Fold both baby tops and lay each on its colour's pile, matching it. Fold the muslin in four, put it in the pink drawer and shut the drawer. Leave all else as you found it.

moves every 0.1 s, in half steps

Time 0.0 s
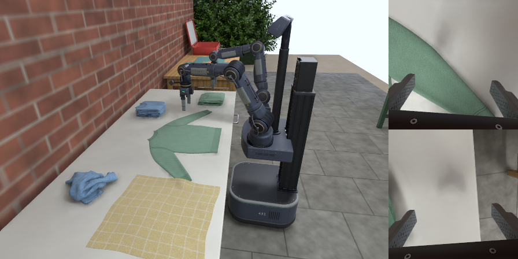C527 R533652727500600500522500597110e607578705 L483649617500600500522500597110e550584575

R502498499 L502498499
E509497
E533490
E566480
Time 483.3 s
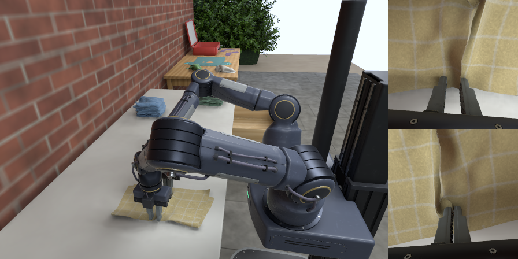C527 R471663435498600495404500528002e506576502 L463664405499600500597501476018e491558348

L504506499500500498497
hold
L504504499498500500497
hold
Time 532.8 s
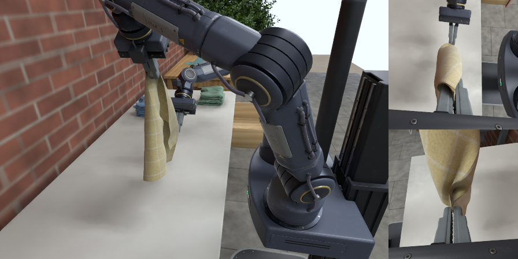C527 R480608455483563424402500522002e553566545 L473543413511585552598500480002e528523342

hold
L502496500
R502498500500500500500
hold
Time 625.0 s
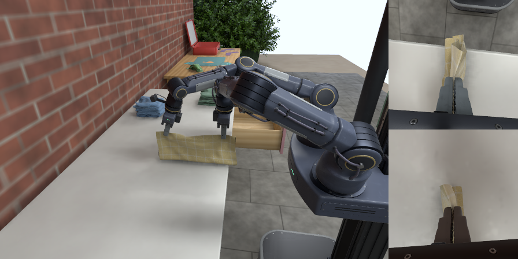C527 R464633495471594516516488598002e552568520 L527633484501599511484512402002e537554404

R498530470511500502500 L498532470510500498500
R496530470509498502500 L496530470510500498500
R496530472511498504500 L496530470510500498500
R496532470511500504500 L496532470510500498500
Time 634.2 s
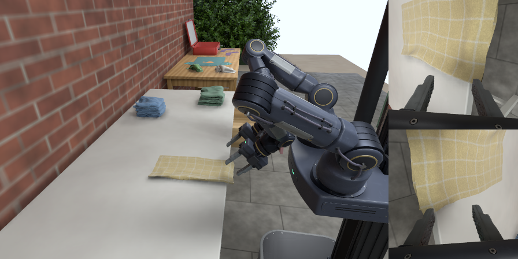C527 R537648484429570508431429514055e563554534 L532648452431570515569571486055e536554399

R504500497502498502500
hold
hold
R502500500
hold
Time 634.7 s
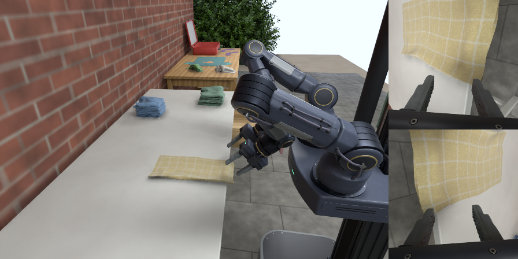C527 R538648484428569508432428512055e563554533 L533648452430570515569572488055e536554400

L502500500
L502500498
hold
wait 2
R502502500500500500515 L502502500500498502515
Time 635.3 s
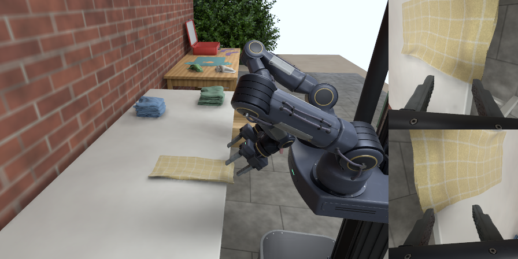C527 R538648484428569508432428512055e563554533 L532648452430570515569572488055e536554400

R504506501 L502506502
R504510501 L504510501
R504510501502500502500 L502510502500500502500
R504510501 L502510500
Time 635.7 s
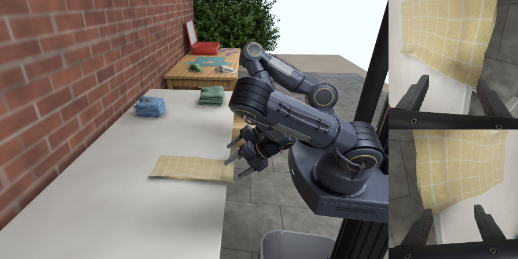C527 R538650484428569509432428511067e561557532 L533650452429569515568572489070e534557402

R504510501 L504510499
R504510501500502502500 L502510500500498502500
R502510500 L502510502
R502510500 L502510502
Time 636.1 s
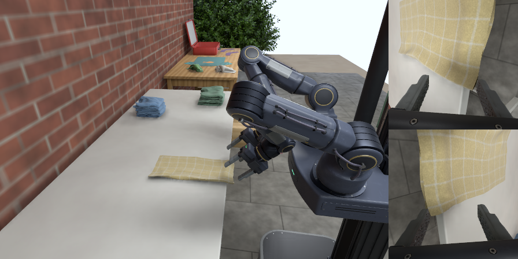C527 R539653484428568509433427512070e559560531 L533653452428568514567573489070e533560404

R502508502500500502500 L502510500498500502500
R504510501 L502510500
R504510501502500502500 L502510500500500502500
R502510500 L502510500
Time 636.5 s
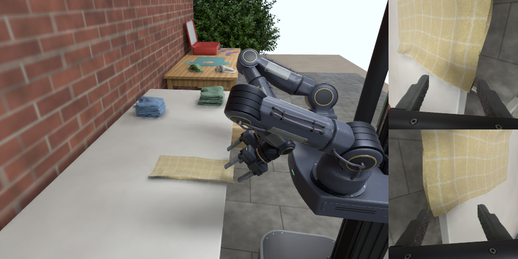C527 R539655485427568510433426511070e557563530 L533655452428568514567574489070e532563406

R502510500 L502510500500498502500
R500510500 L502510500
R500512502 L502510500
R502512500 L502512500
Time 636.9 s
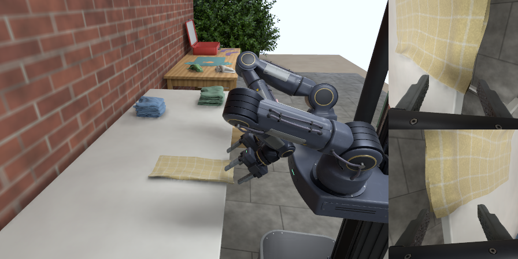C527 R539657485427567510434426511070e556565530 L533657452427567513566574490070e531566408

R502510500 L500512500e494518499
R502510500 L500510500
R502510500 L500510500
R502510500 L502510500
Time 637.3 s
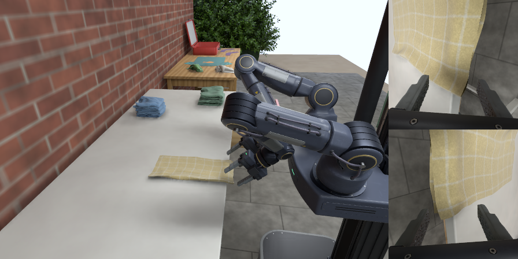C527 R539660485427567510434426511070e555568529 L533660452427567513566574490070e530569408

R500510500 L502510500
R500510500 L500510500
R500510498 L500510500
R500512498 L500510498
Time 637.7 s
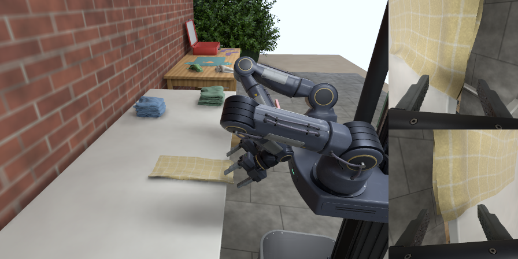C527 R539663485427567510434426511070e554571529 L533663452427567513566574490070e530572409

R500510500 L500510498
R500510502 L498510500
R498510500 L498510502
R498510500 L498510500
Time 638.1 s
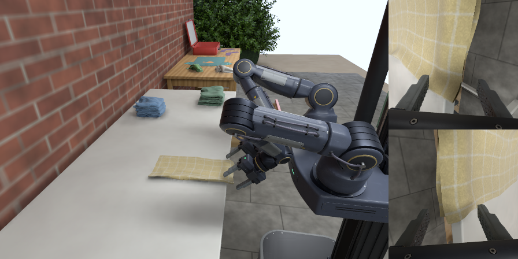C527 R538665485427567510434426511070e553573529 L532665452427567513566574490070e529574409

R496508501 L496508499
R492506502 L492506500
R492504502 L492504502
R492504502 L492504502
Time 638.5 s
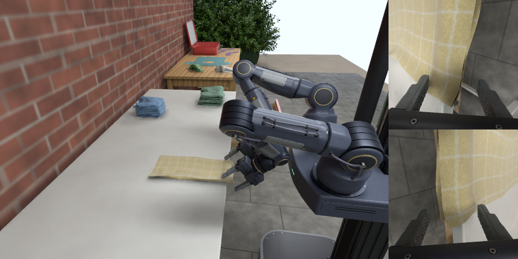C527 R536667485427567510434426511070e553574529 L530667453427567513566574490070e529574409

R490502502 L492502502
R490502502 L490502502
R490500502 L490500502
R492496502 L492496502
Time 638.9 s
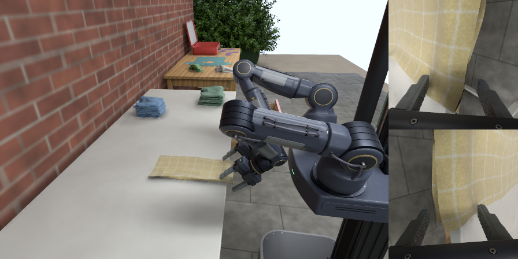C527 R534668486427567510434426511070e553573530 L528668453427567513566574490070e529574408

R492492500 L492492502
R494490499 L492490502
R494490499 L496490501
R496488501 L498488500
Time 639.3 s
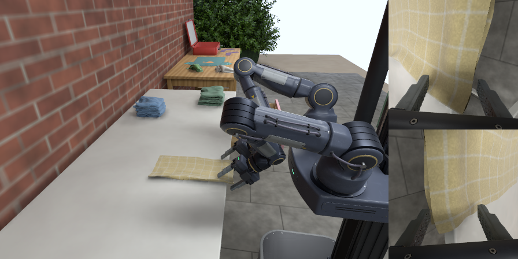C527 R532666486427567510434426511070e554571530 L526666453427567513566574490070e529572407

R498488500 L500488500
R500488500e507496505 L500488500
R500488500 L500488500
R502486500 L500488500
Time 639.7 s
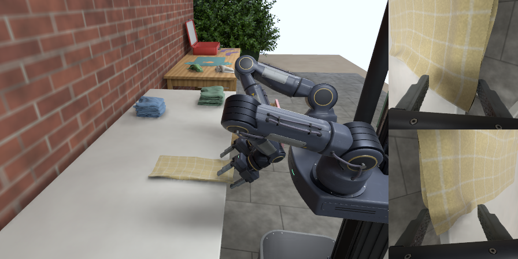C527 R532664486427567510434426511070e555569532 L526664453427567513566574490070e530569406

R502486500 L500486500
R502488498 L502486500
R500488500 L502486500
R500486500 L500488500
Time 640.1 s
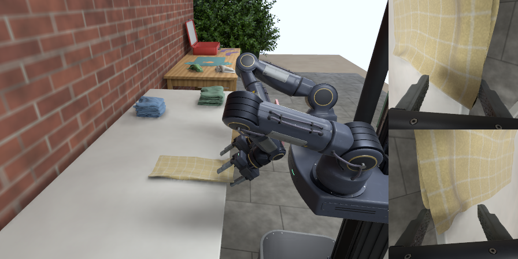C527 R532661486427567510434426511070e556566532 L526661453427567513566574490070e531567405

R502486500 L500488500
R502490500 L502490500
R502492500 L502492500
L502494500
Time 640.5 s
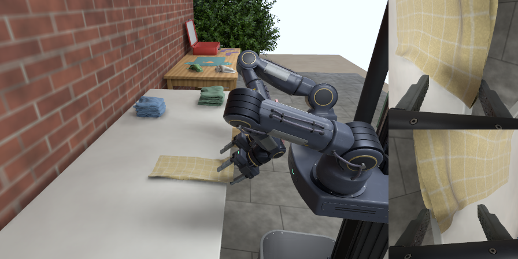C527 R532659486427567510434426511070e558564532 L525659453427567513566574490070e531565404

hold
hold
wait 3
R502500498
hold
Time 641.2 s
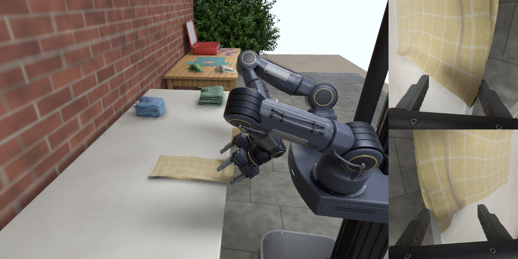C527 R532659486427567510434426511070e557564532 L526659453427567513566574490070e532564404

hold
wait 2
R502494500 L502496500
R504490499 L504492497
R504486499500500502500 L505488497
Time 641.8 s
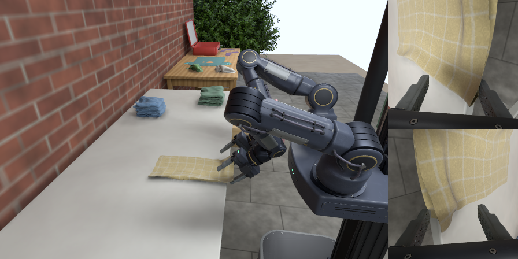C527 R532658486427567510434426511070e558563532 L526658453427567513566574490070e532564404

R506484499 L506484499
R506482499 L504482499500502500500
R504482499 L504482499
R502482500 L504484499
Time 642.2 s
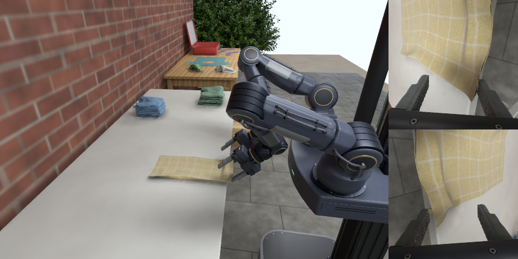C527 R532654486426567510434426511070e559560532 L526654453427567514566574489070e533560403

R502482500 L504484499
R502484500 L502484500
R504486499 L502486500
R502488500 L502488500
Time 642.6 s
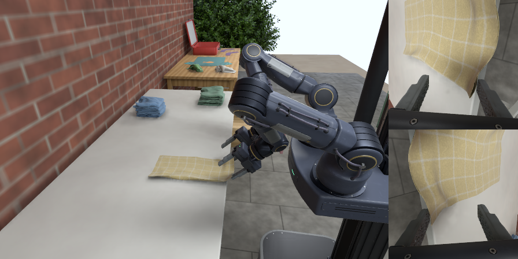C527 R533651486426567510434426511070e561557532 L527652453427567514566574489070e534557402

R502492500 L502492500
R502496500 L502496500
hold
hold
hold
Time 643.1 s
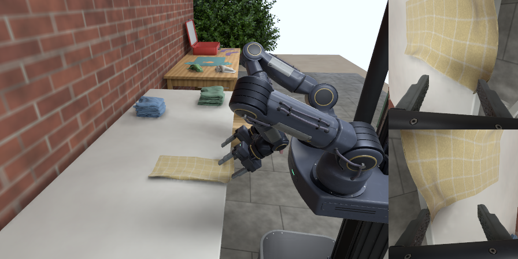C527 R533651486426567510434426511070e562556532 L527651453427567514566574489070e535556402

R506502499 L504502499
R508506498500502500500 L508504498
R512510498 L512508498
R514512497 L514510497
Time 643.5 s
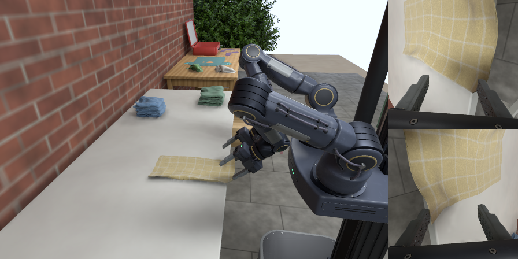C527 R534652485426567511434426511070e560558531 L528652453427567514566574489070e534558403

R514512497 L514512497500500502500
R514514497 L514514497
R512514498 L512516498
R512516498 L512516498
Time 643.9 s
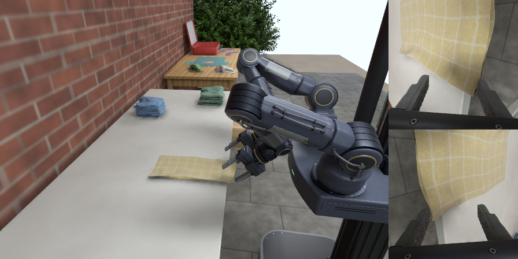C527 R537656485426567511434426511070e558562530 L531656452427566514566575489070e533562406

R510516498 L510516498
R510518498 L510516498
R510516498 L510516498e491526508
R510516498 L510516498e494526509
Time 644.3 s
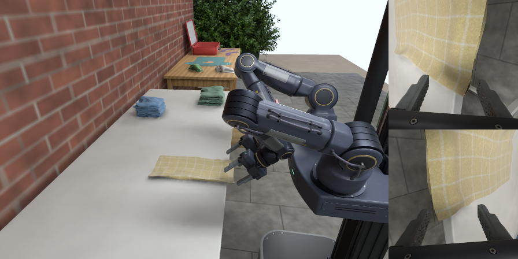C527 R538659485426567511434426511070e555567528 L532659452427566514566575489070e531567408

R508516498 L508516498e496524511
R508518498 L508518500e493520507
R508516498 L508516498e495520507
R508514498 L507512496e497518507
